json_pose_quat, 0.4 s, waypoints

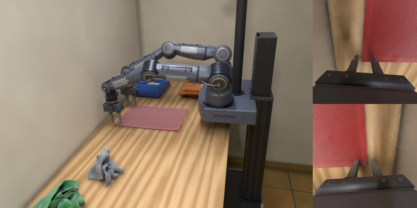R 653 -93 29, -7 0 -100, 100 -3 -7, 37. L 659 167 28, -8 0 -100, -100 2 8, 37. Base. Camera 6 1540 809, 25 -87 -41, -97 -25 -5
{"right": {"position": [0.653, -0.093, 0.029], "rotation": [0.027, -0.716, -0.697, 0.026], "gripper": 0.037}, "left": {"position": [0.659, 0.167, 0.028], "rotation": [0.027, 0.698, -0.715, -0.029], "gripper": 0.037}, "base": [0.000, 0.000, 0.000]}

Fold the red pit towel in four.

{"right": {"position": [0.652, -0.092, 0.014], "rotation": [0.026, -0.716, -0.697, 0.025]}, "left": {"position": [0.660, 0.167, 0.013], "rotation": [0.026, 0.698, -0.715, -0.028]}}
